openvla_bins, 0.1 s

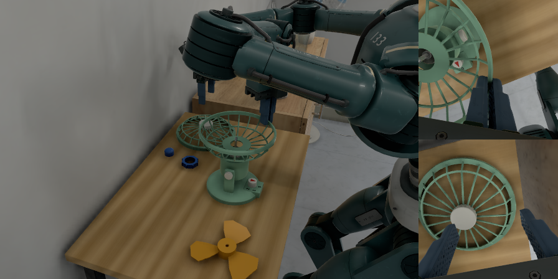R -8 -142 1140, -1 83 56, 34 -52 78, 74. L 142 -52 893, 0 83 55, 84 -29 45, 4. Base. Camera 633, 1 -83 -56

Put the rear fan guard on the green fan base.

128 128 128 128 128 128 172 128 132 131 128 128 128 0 128 128 128
